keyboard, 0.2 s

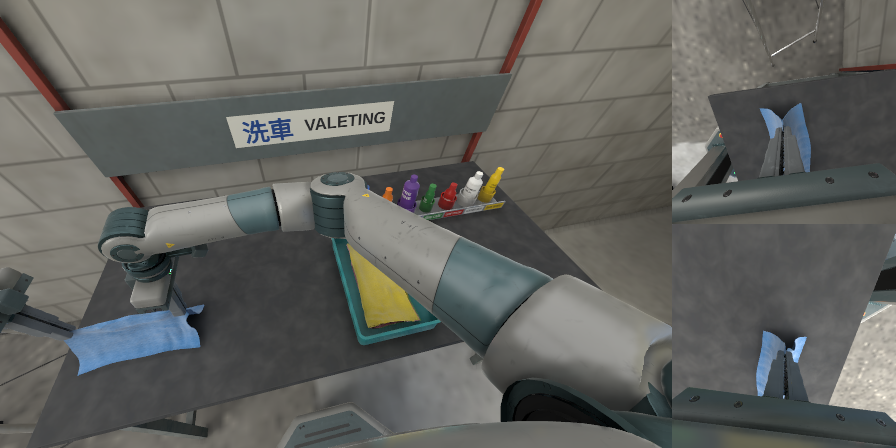R -359 574 252, -14 99 -3, 23 0 -97, 3. L -586 574 199, 14 99 4, -23 -1 97, 3. Base. Head -12 48. Camera 685, 0 74 67, 100 0 0

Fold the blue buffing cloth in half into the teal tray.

R> d2 r27 w1 z3 L> d3 r26 w1 z3
